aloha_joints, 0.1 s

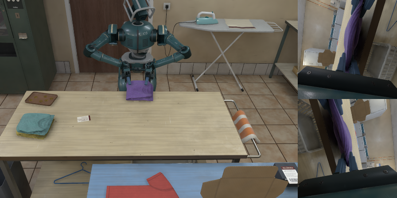R joints 88 32 -118 121 -8 -76 25, 524 -62 915, 94 21 -26, 26 0 97, 10. L joints 87 33 -118 120 -9 -75 24, 524 64 914, 95 -21 -25, -26 0 -97, 11. Torso joints 340. Base. Camera 2251 -14 2050, -80 5 -59, 4 100 3
[1.514, 0.568, -2.053, 2.101, -0.155, -1.311, 0.424, 0.10, 1.531, 0.556, -2.062, 2.104, -0.133, -1.319, 0.432, 0.09, 0.340, 0.000, 0.000, 0.000]

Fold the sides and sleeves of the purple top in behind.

[1.586, 0.583, -2.010, 2.113, 0.012, -1.256, 0.373, 0.06, 1.597, 0.577, -2.019, 2.117, 0.015, -1.261, 0.382, 0.07, 0.341, 0.000, 0.000, 0.000]
